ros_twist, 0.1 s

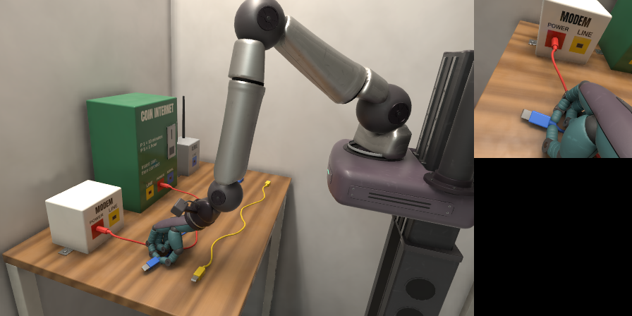R 498 279 -4, 12 36 -93, 96 -30 1, 0, tips 18 36 106, 19 52 105, 7 43 68, -10 40 61, -21 40 55. Camera 182 748 464, 27 -90 -34, -95 -31 6

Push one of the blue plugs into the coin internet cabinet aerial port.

twist: {linear: {x: 0.002, y: -0.002, z: 0.006}, angular: {x: 0.00, y: 0.00, z: 0.00}}
gripper: {position: 0.000}
thumb: {thumb_x: 0.000, thumb_y: 0.000, thumb_z: 0.000}
index: {index_x: 0.000, index_y: 0.000, index_z: 0.000}
middle: {middle_x: 0.000, middle_y: 0.000, middle_z: -0.009}
ring: {ring_x: 0.001, ring_y: 0.005, ring_z: -0.015}
little: {little_x: 0.000, little_y: 0.000, little_z: 0.000}
